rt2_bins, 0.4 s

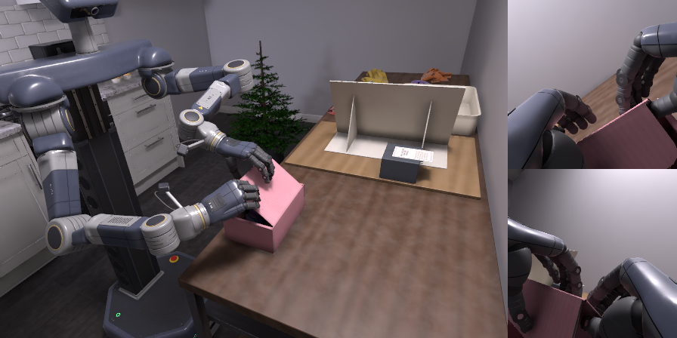R 602 -69 142, 14 86 -49, 62 31 72, 1, tips 13 37 124, 19 53 124, 3 52 122, -12 50 121, -27 53 110. L 586 -8 140, 44 4 -90, -89 -6 -44, 65, tips 14 -4 124, 21 -84 125, 4 -84 125, -12 -85 122, -27 -86 110. Base. Camera 968 -622 587, -46 74 -49, 87 49 -8

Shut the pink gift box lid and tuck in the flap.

0 123 128 120 129 106 128 255 129 128 128 128 128 128 128 128 128 128 128 128 128 128 128 125 127 115 128 135 127 128 128 126 128 128 131 128 128 131 128 128 131 128 127 130 128 128 128 128
